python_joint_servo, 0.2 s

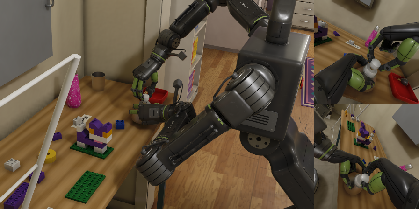R joints 118 35 -136 112 99 -18 7, 447 -76 97, -1 2 -100, 49 87 2, 24, tips 15 27 124, 24 65 125, 6 67 124, -10 42 56, -22 42 50. L joints 40 21 -85 115 -23 -76 149, 441 -73 42, 47 -74 -48, -84 -54 -1, 55, tips 16 -15 124, 24 -81 125, 6 -89 125, -10 -43 56, -22 -41 51. Torso joints 338. Base. Camera -83 1178 771, 32 -83 -46, -92 -39 7
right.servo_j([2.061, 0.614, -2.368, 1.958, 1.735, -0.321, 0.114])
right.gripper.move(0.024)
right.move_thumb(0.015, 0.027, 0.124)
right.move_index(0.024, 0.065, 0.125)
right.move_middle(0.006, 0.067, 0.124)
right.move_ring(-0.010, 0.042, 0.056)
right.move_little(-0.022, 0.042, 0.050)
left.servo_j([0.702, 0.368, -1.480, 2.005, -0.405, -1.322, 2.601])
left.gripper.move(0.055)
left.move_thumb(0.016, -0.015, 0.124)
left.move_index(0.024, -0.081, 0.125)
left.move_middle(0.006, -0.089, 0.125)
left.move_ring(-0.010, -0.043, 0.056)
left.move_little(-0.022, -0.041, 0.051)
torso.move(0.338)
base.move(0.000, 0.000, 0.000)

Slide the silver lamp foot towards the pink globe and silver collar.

right.servo_j([2.117, 0.573, -2.430, 2.013, 1.355, -0.300, 0.638])
right.gripper.move(0.009)
right.move_thumb(0.018, 0.055, 0.113)
right.move_index(0.022, 0.049, 0.119)
right.move_middle(0.005, 0.055, 0.120)
right.move_ring(-0.011, 0.043, 0.056)
right.move_little(-0.021, 0.041, 0.051)
left.servo_j([0.701, 0.365, -1.481, 2.004, -0.404, -1.324, 2.600])
left.gripper.move(0.040)
left.move_thumb(0.017, -0.051, 0.115)
left.move_index(0.022, -0.061, 0.121)
left.move_middle(0.006, -0.070, 0.122)
left.move_little(-0.021, -0.041, 0.051)
